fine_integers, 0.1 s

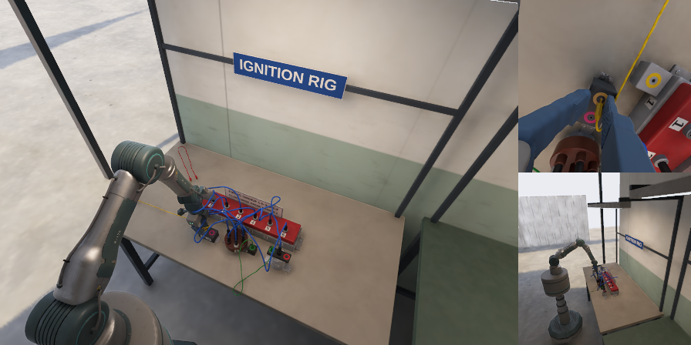R 575 -149 61, 7 -11 -99, 98 -18 9, 24. Base. Camera -141 -449 1179, 70 5 -71, 9 -100 2
57502,-14887,6128,23209,19169,-268,2400,0,0,0

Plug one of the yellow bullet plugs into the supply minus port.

57578,-15217,6052,23471,19501,73,2400,1,16,-1
